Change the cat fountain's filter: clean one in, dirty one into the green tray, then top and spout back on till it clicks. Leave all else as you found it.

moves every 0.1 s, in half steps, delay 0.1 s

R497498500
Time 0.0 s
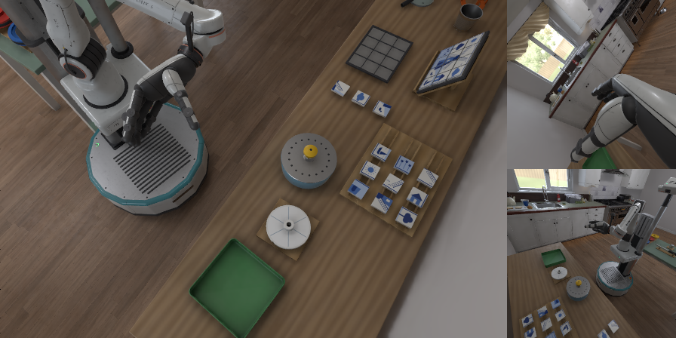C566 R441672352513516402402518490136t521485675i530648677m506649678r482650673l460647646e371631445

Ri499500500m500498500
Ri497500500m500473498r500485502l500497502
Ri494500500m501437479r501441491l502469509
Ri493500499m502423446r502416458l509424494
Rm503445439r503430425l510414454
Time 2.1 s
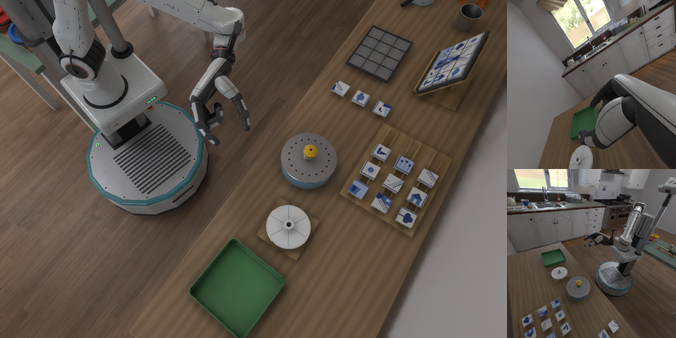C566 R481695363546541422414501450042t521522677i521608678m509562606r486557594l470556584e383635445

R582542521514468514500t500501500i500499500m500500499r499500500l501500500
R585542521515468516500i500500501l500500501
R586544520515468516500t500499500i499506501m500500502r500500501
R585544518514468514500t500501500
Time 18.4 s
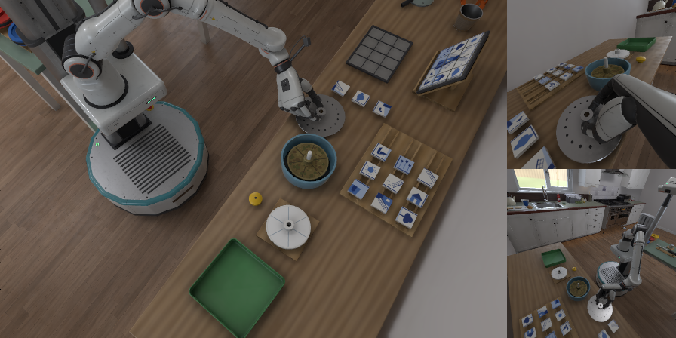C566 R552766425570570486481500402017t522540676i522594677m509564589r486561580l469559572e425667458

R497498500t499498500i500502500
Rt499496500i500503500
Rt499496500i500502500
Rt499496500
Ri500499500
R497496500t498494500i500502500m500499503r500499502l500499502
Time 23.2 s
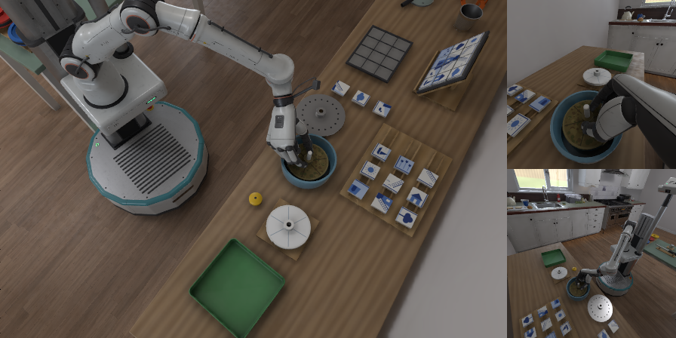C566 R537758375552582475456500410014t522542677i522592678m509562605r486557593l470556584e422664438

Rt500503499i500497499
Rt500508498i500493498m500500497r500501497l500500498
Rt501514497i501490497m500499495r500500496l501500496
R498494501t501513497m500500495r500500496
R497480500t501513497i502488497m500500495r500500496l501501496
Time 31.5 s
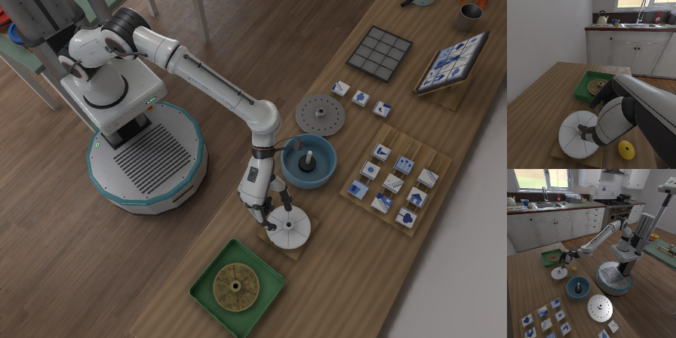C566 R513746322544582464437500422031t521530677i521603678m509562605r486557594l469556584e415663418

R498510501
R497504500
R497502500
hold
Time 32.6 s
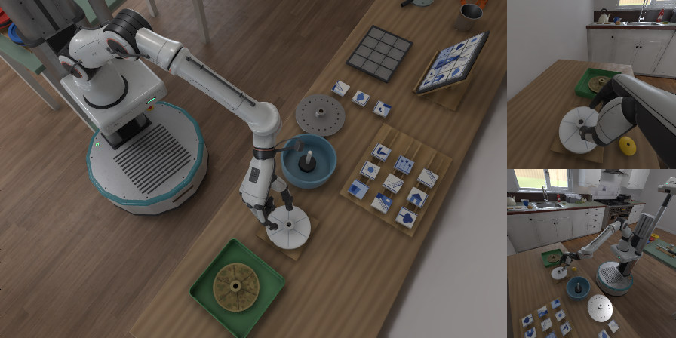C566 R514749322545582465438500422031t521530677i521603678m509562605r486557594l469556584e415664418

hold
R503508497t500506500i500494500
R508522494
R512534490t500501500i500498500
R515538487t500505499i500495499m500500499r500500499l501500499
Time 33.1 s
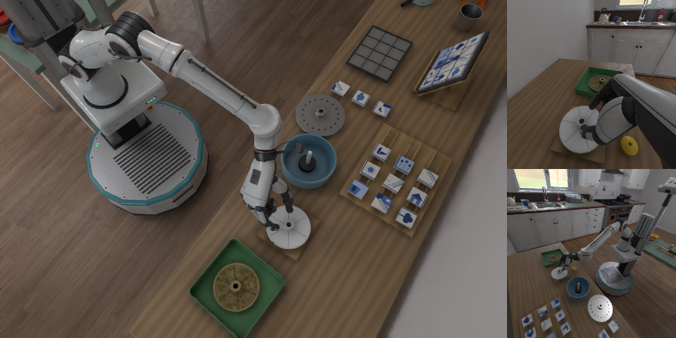C566 R515751322545582465438500422025t521534677i522599678m509562605r486557594l469556584e417666417

R512532490499498498500t500501500i500498500m500501500r499500500l501500500
R509524492t500504499i500494499m500500499r500500499
Rt501507498i501491498m500500496r500501496l500500497
R499502498t500499500i500501500m500500501r500500501l500500501
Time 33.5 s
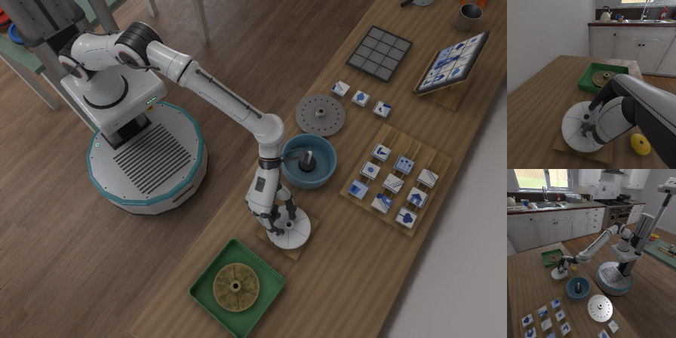C566 R518759319545582465438500421021t521537676i522596678m509562605r486557593l470556584e420673415

R497498500i499504501
Rt499497501i499503501
Rt500504500i500494499m500500499r500500498l500500499
Rt500501501i500497500m500500501r500500499l501500500
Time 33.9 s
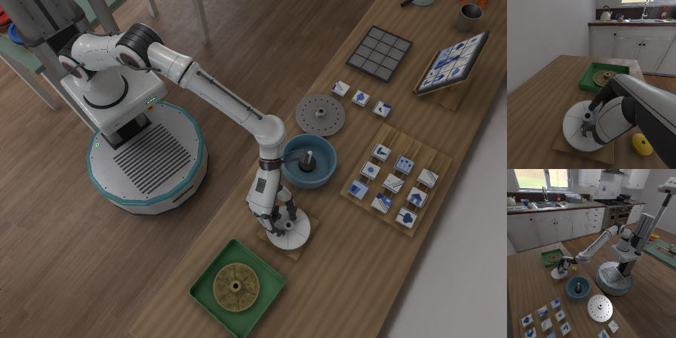C566 R518759319545582465438500421021t521536676i522597678m509562605r486557594l470556585e420673415

Rt500504500i500496500m500500501r500500501
Rt500504500i500497500r500500501
Rt500505500i500495500
Rt500499500i500499500
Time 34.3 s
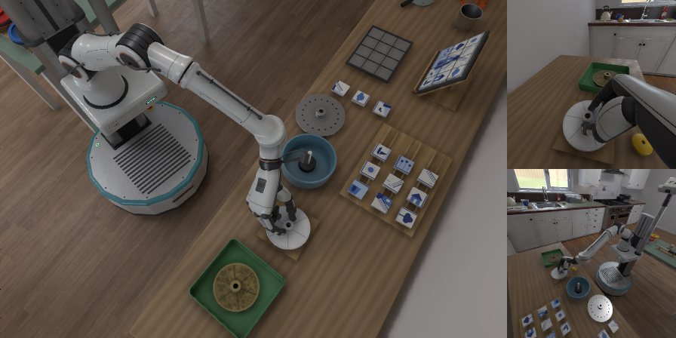C566 R519759319545582465438500421015t521540677i522592678m509561606r486557594l470556585e420673415

Rt500503499i500496499m500500499r500500499l500500499
Rt501508498i501492498m500500496r500500496l500500496
Rt501513497i501489497m500499495l501500496
R497494500m500500495r500500496l501501496
R497480500t501513497i502489497m500500495r500500496l501501496
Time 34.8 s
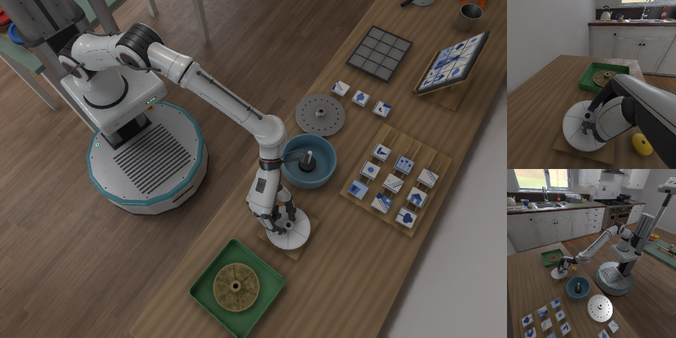C566 R518759319545582465438500421013t522542676i522590678m509561602r486557590l470556582e420673415

R498462504m500500495r500500496
R502444519500498500500m500500496r500501496l500501497
R510434538500496500500i501488497m500500496r500501496l500501497
R518440563500494500500m500500496r500501496l500501497
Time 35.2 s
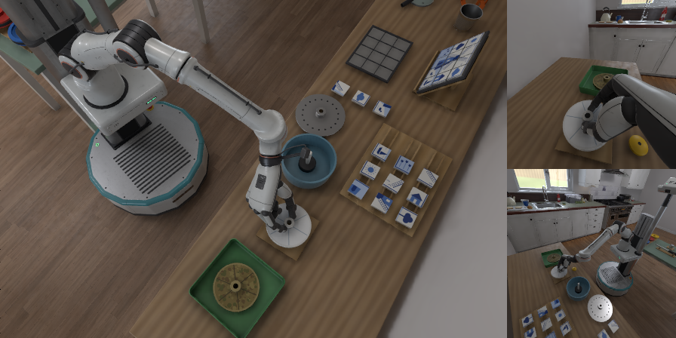C566 R519752321546582465439500421012t522542676i523590678m509561596r486557586l470557577e419670416

R523450582500492500500m500500496r499501496l500501497
R528458591500490500500m500501496l500501497
R529460595500488500500
R529464595501490502500m500502498r500502499l500501499
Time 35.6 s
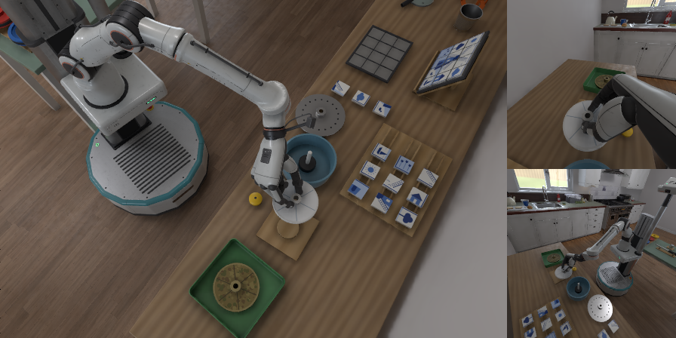C566 R524741338548582467444500417012t522542676i522590678m510562591r486558581l469559573e417662424

R529462595501490502500
R529462595502488499500
R528464594502488499500r499502499
R526474585500490500500
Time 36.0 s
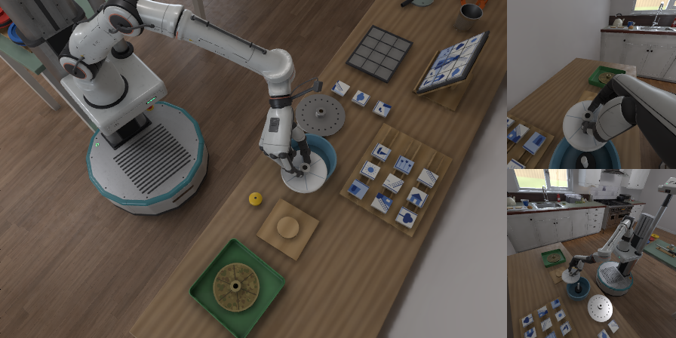C566 R531733359550582471451500413013t522542676i522590678m510564589r486560580l469560572e415657433

R521492570500492500500
R511510545502494499500
R505520522
R499520506
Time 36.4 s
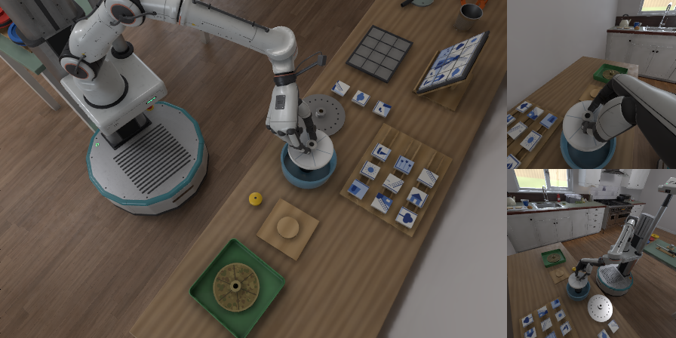C566 R536731375551582474456499410013t522542676i522590678m510564589r485561579l469560572e415656439

R498512501
R497506500
hold
hold
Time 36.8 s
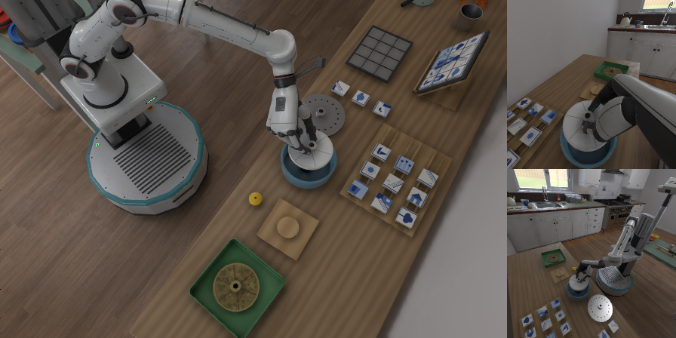C566 R537735375552582475456500410013t522542676i522590678m510564589r485561579l469560572e416657439

hold
R496508501
R496520501
R497526500
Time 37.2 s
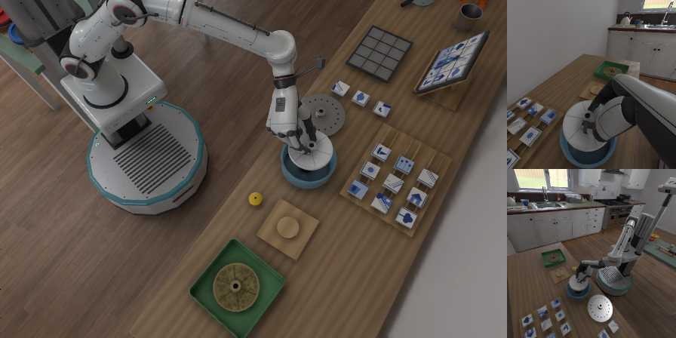C566 R536736375552582475456500410013t522542676i522590678m510564589r485561579l469560572e416657439

R497526500
R497528500
R497530500
R496538501
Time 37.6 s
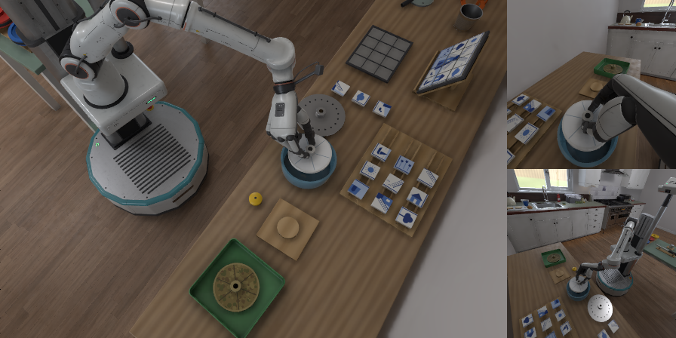C566 R536743375552582475456500410013t522542676i522590678m510564589r485561579l469560572e418659439

R496548501
R496552501
R496546501
R496532501
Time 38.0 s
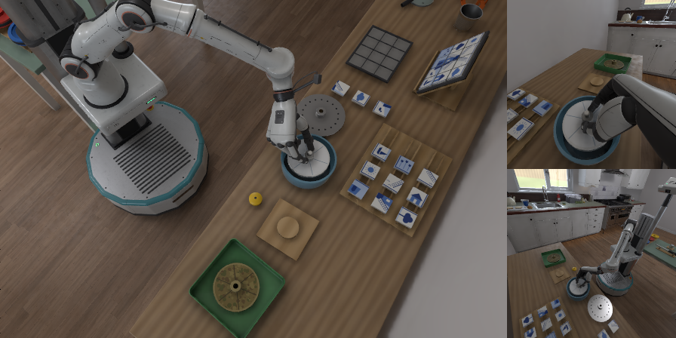C566 R537753375552582475456500410013t522542677i522589678m510564589r485561579l469560572e420662438

R496518501
R496506501
hold
Rt499512497
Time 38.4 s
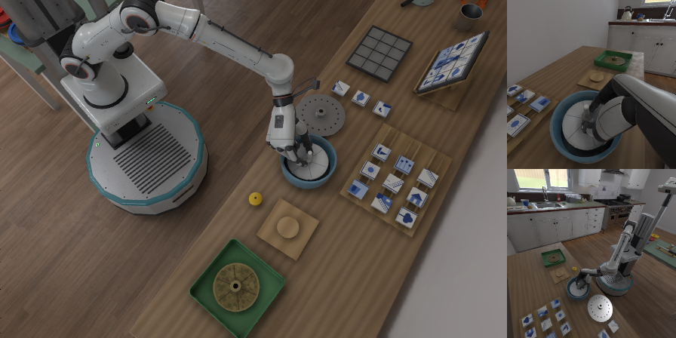C566 R537758375552582475456500410013t522542677i522589678m510564589r485561579l469560572e422664438

hold
R496500501t499509498i501491498
Rt500503499i501497499
Rt500499500i500501500
Rt500499500i500501500
Rt500498500i499502500
Rt500498500i500503500
Rt500495500i500506500m500499502r500499502l500499502
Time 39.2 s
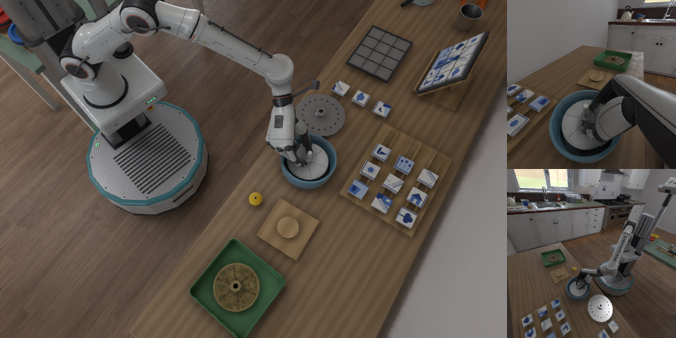C566 R536758376552582475456500410016t522540677i522591678m510564589r485561579l469560572e422664438

Ri500505500m500500503l500500504
Rt499497500m500497510r500497508l501498505
Rm499497511r500498505l502497508
R497494500t500498500i500502500m499497507r501496506l501497506
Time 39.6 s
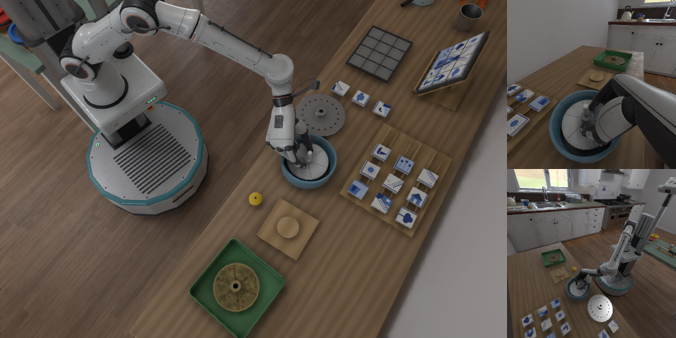C566 R536758376552582475456500410023t522536677i522597678m510563594r485559583l468559576e422664438

R497480500t500493500i500507500m500500503r501498505l500500504
R497462500t500492500i500507500m500501503l500500503
R499438498t500494500r500500503l501500502
R500422503m500501504r499501502
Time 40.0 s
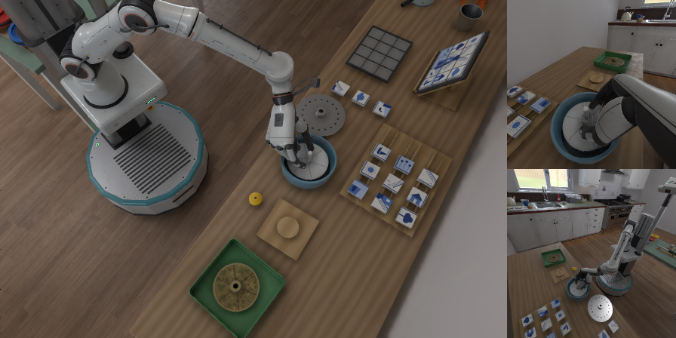C566 R536755376552582475456500410030t521530677i522603678m509560602r486556591l469557583e421662438

R501424523499496498500r499501502l501499501
R505440547499492496500r500501502
R510476575498490494500
R513508595498486491500
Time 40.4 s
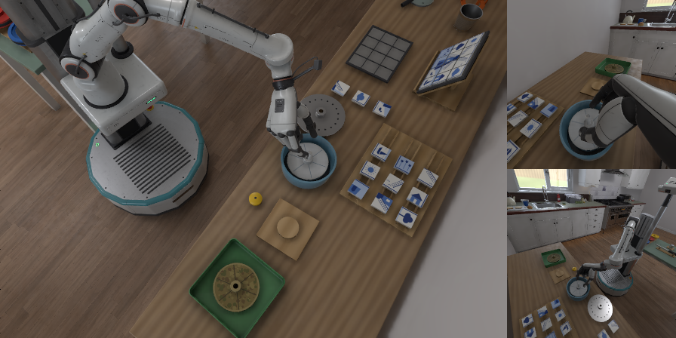C566 R537740381554581476459500409034t522528677i522605678m509561605r486557593l470556584e416656441

R516528601497484490500
R514528602497484490500
R514530605498484491500
R514530602498486491500
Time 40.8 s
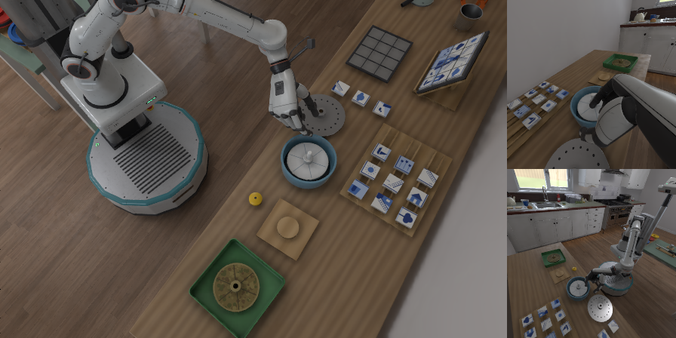C566 R541744402561576480469500405034t522528677i522605678m509561606r486557594l470555585e414654449

R512530591498486491500
R510526575499488493500
R504526549499492496500
R500526526500494497500
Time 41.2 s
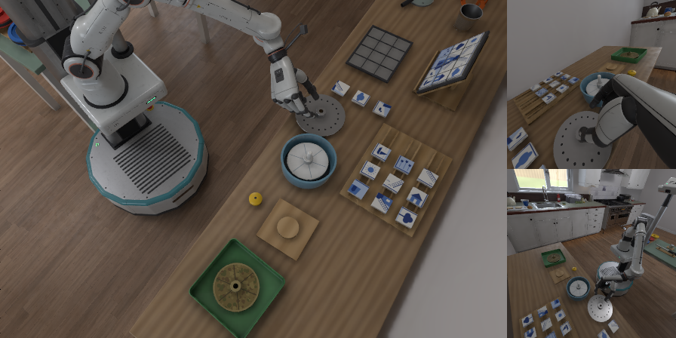C566 R545750422568572485479500402034t522528677i522605678m509561606r486557594l470555585e416656456

R500520510
R500514503
R497506500
R496502498
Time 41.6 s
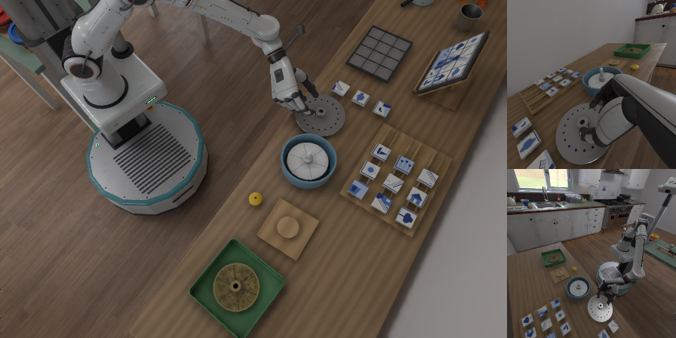C566 R545755426569571487481500402034t522527677i522605678m509561606r486557594l470555585e417658457

hold
hold
R504510499t500505500i500495500
R513522497
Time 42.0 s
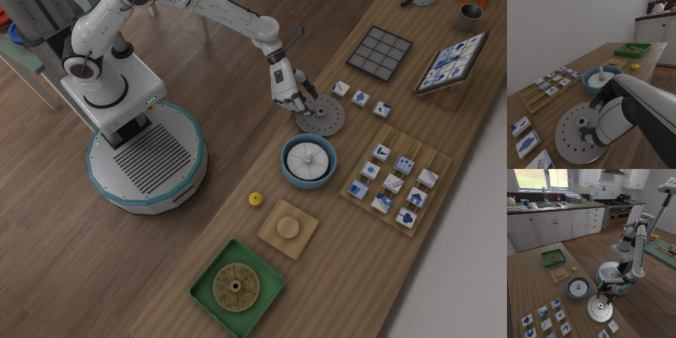C566 R545756426569571487481500402034t522528677i522605678m509561606r486557594l470555585e417658457

R519532495t500505500i500495500
R520534496i500497499m500501499
R517530496t500508498i500492498m500500497r500501497l500501497
R513522497t500501500i500498500m499500500r499500500l501500500
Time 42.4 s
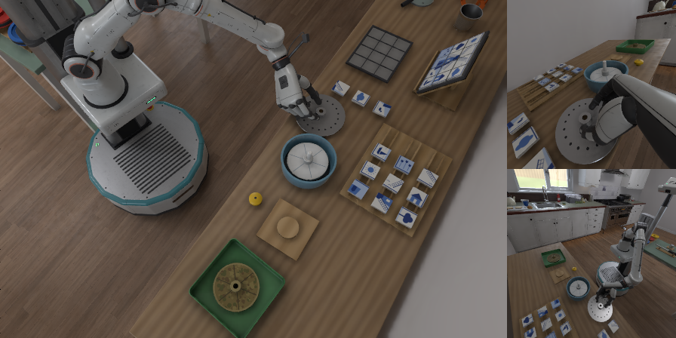C566 R550763425569572487481500402026t522533677i522599678m509562605r486557594l470555585e422663457

R506510498t500506499i500494499m500500498r500500498l500500498
Rt499497501i499504501m500500502r500500502l500500502
Rl500500501
Rt499500501i499501501
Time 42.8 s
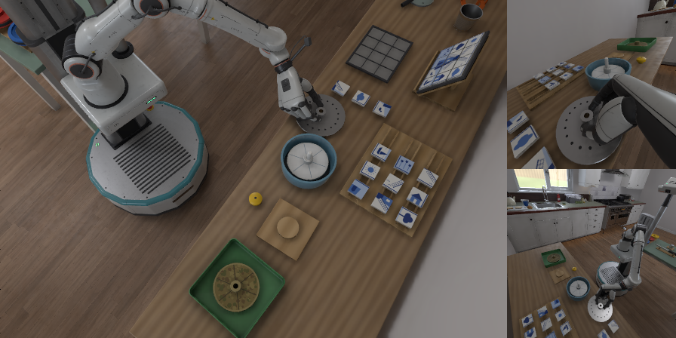C566 R552765425569571487481500402021t521536676i522597678m509561604r486557593l470556584e424666457

Rt500505500i500496500
Ri500495500
Rt500505500i500495500
Rt500499500i500495500
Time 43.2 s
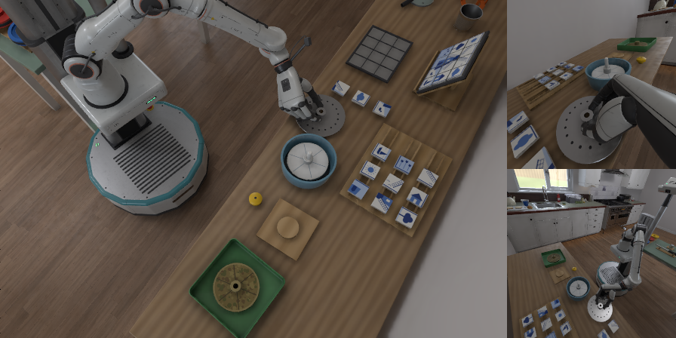C566 R552766425569571487481500402018t521539677i522595678m509561605r486557594l470556585e424666457

Ri500495500
Rt500504499i500496499r500500499
Rt501511498i501492498m500500496r500500496l500501497
R498496501t501510498i501494498m500499495l501501496
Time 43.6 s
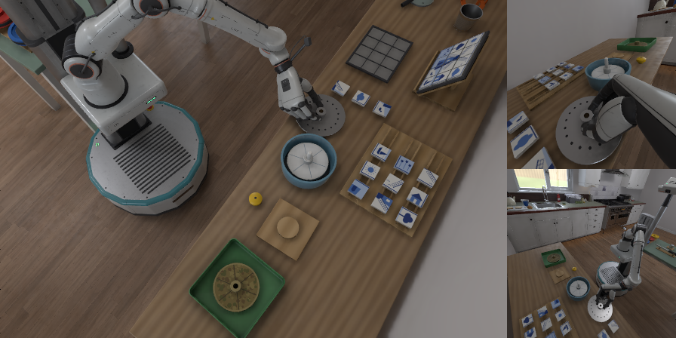C566 R552765425569571487481500402016t521539677i522592678m509561605r486557593l470556584e424666457

R498480501499502498500t501509498i501493498m500500495r500500496
R497460500i501492498m500500495r500500496l501501496
R495434494t501509498i501490497m500500495r500500496
R493420485500502500500t501510498i501489497m500500496r500501496l500501497
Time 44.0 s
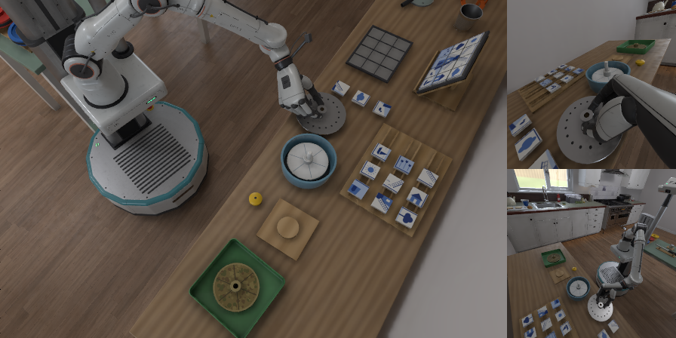C566 R551760425569571486480500402015t521541676i522592678m509561598r486557588l470557579e423665457

R487416469500504500500t501512497i501488497m500500496r500501496l500501497
R482424450500508500500t502514497i502487497m500500496r499501496l500501497
R476434429500512500500t502516496i503485496m500500496r499501496l500501497
R473440416500512500500t502518495i503483495m500501497l500501497
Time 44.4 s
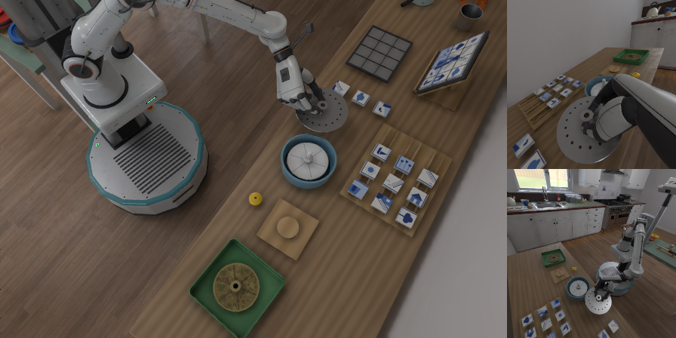C566 R549744416568571483476500403014t521541676i522591678m510561593r486558583l469558575e417657454

R469446406500514500500m500501498r500502498
R468452404500516500500m500502498r500502498
R469458406500516500500t502517496l500500499
R468460407499514498500
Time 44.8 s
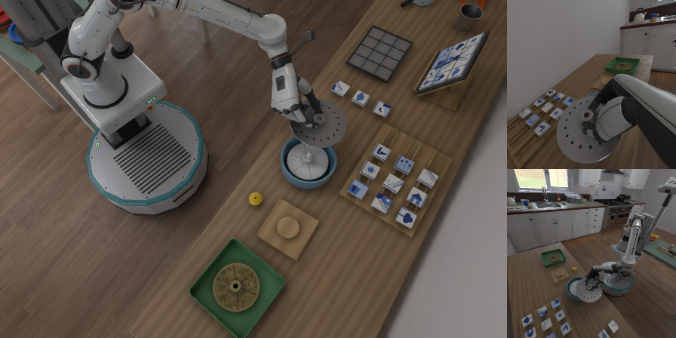C566 R543733396566571476466500406014t521542676i522591678m510563590r486560580l469559573e413653448

R469466412499514498500
R473480426500512500500
R483504451498510501500
R491520476497506500500
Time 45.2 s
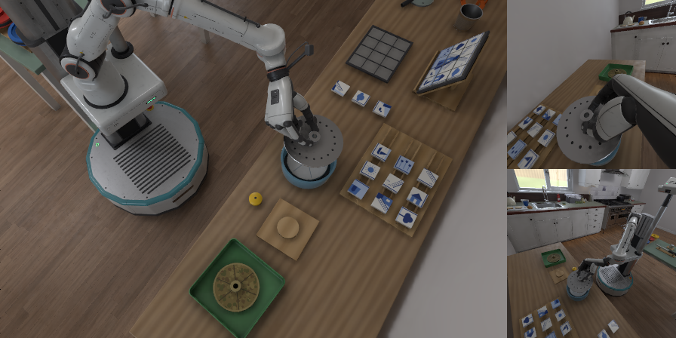C566 R537728377564571471458501409015t521541677i522591678m510564589r486560580l469559572e410651442

R496522495
R496512498
R497504500
R497502500
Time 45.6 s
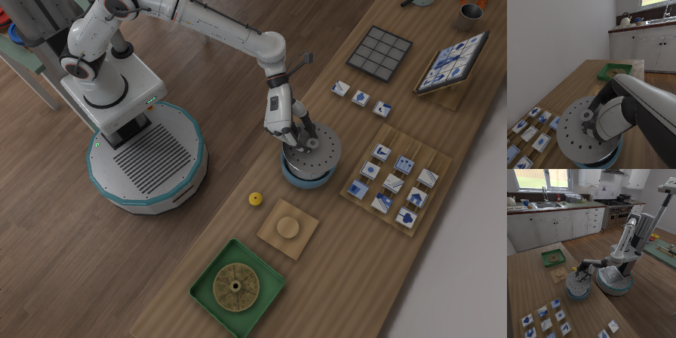C566 R536732375563571469456500410015t521541677i522591678m510564589r486560580l469559572e412653441

hold
hold
R497512503
R495528504
R495534504
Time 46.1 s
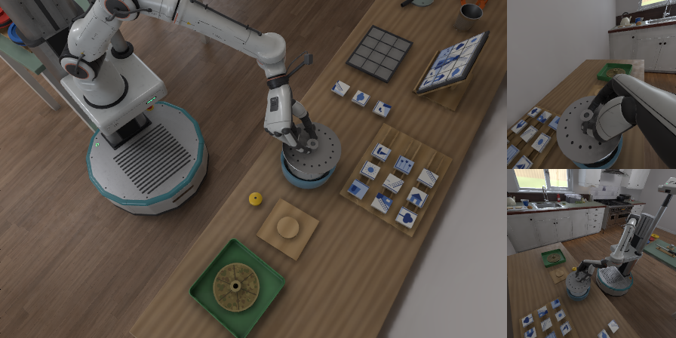C566 R536734375563571469456500410015t521541677i522591678m510564589r486560580l469559572e412653441

R496530501
R496528501
R497528500
R498536501
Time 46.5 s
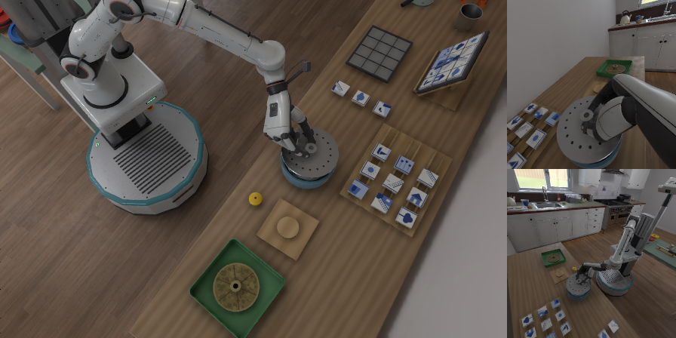C566 R536742376563571469456500410015t521541677i522591678m510564589r486560580l469559572e415655440

R496544501
R496536501
R496522501
R496508501
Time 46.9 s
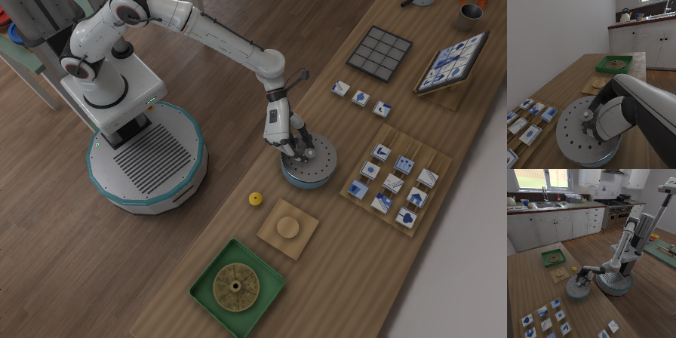C566 R536750376563571469456500410015t521541677i522591678m510564589r486560580l469559572e417658440

hold
R497500500
hold
Rt501513497i502487497
Rt500504499i500496499
Rt500499500i500501500
Rt500499500i500501500
Rt500498500i500502500
Rt500498500i500502500
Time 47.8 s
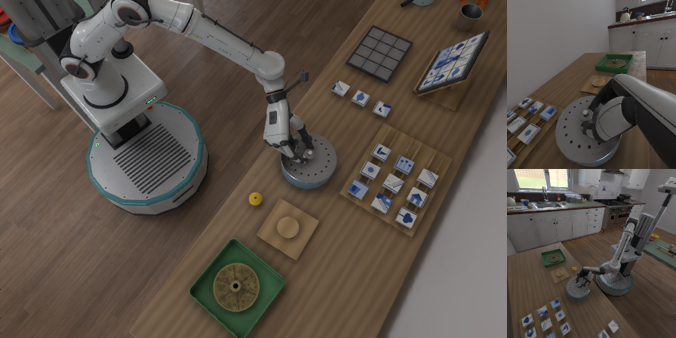C566 R536752376563571469456500410018t522540677i522593678m510564589r486560580l469559572e418659440

Rt500494500i500506500m500499502r500499502l500499502
Rt499493500i500505500m500499508r500496504
Rt499493500m499499508r500498508l501497507
Rm499500509r500499506l501499504
R498496501t499495500i500502500m499499508r500500504l501498507
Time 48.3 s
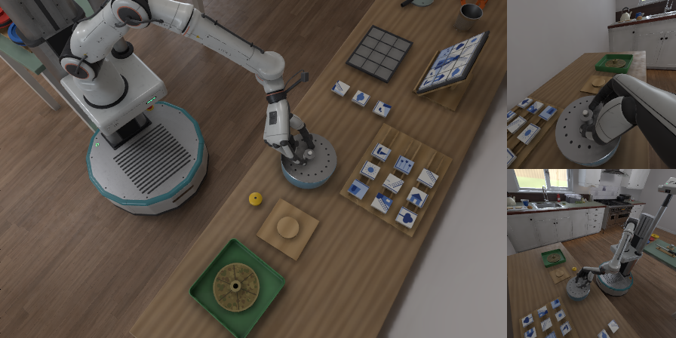C566 R536752376563571469456500410026t522533677i522599678m509562596r486557584l468558575e418659440

R498482501t498490500i499507500m500500507r500500503l501499506
R496466498t499490500i500507500m500500503r500500503
R488448495500502500500t500496500i500505500m500500502r500500503
R474446488500508500500t501501500i500502500m500500501r500500503l501500501
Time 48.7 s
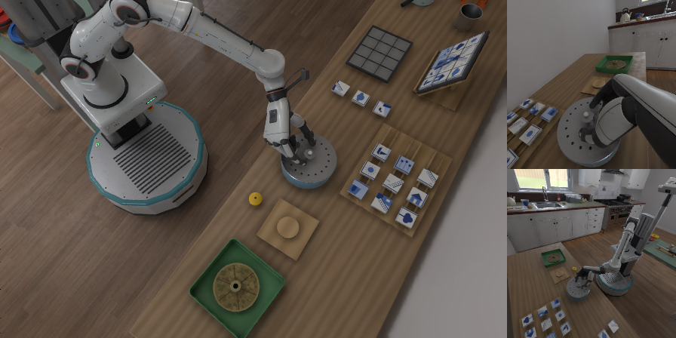C566 R536748376563571469456500410038t521524677i522605678m509562604r486557590l469556583e417657440

R448466475502514499500r500500503
R424498461503522500500t500502500
R416518455500524500500
R416524455500524500500
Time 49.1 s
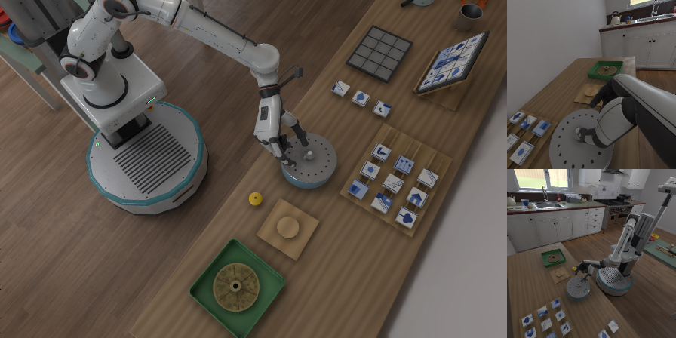C566 R525742370560571463447501415038t521525677i522607678m509562605r486557593l470556584e411652439

R414524455501526502500
R414524455501526502500
R414524455498526501500
R418524456500526503500
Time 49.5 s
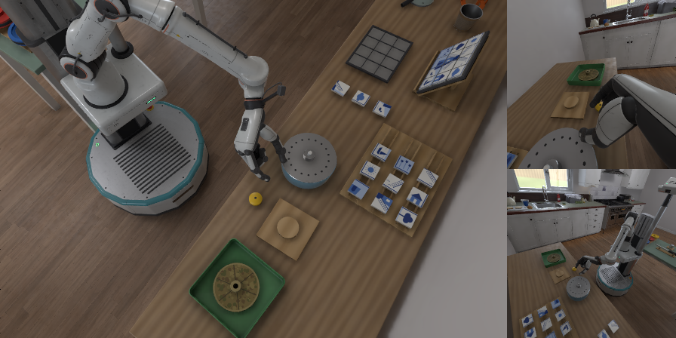C566 R507747360552572453432501426038t521526677i522607678m509562605r486557593l470556584e408650436

R428524463501522502500
R445526470500518500500
R464526481500512500500
R481524492
